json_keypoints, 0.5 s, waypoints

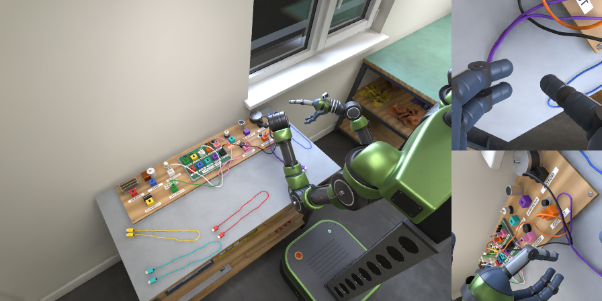R 564 -69 1026, 68 37 -63, -44 -47 -76, 126, tips 0 -75 146, 12 74 146, -12 74 146. L 537 54 922, -6 -16 -99, 67 -74 8, 24, tips 0 21 145, 12 -21 147, -12 -20 147. Base. Camera -43 768 1995, 51 -33 -79, -57 -82 -2
{"right": {"points": [481.7, -114.0, 1101.1, 596.1, -34.9, 1081.6, 531.3, -103.5, 970.1], "thumb": [0.0, -75.3, 145.5], "index": [11.5, 73.5, 146.4], "middle": [-11.5, 74.1, 146.5]}, "left": {"points": [544.5, 72.9, 1039.8, 551.8, 37.4, 923.2, 522.2, 70.2, 919.8], "thumb": [0.0, 21.0, 145.3], "index": [11.5, -20.6, 146.8], "middle": [-11.5, -20.3, 146.8]}, "base": [0.0, 0.0, 0.000]}

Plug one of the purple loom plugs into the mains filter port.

{"right": {"points": [481.6, -113.8, 1101.2, 596.1, -34.7, 1081.7, 531.2, -103.4, 970.2], "thumb": [0.0, -75.4, 145.5], "index": [11.5, 73.8, 146.3], "middle": [-11.5, 73.8, 146.2]}, "left": {"points": [386.5, 33.3, 997.0, 394.8, 12.5, 877.0, 378.7, 53.9, 877.0], "thumb": [0.0, 21.0, 145.1], "index": [11.5, -20.4, 146.9], "middle": [-11.5, -20.2, 146.9]}, "base": [0.0, 0.1, 0.000]}
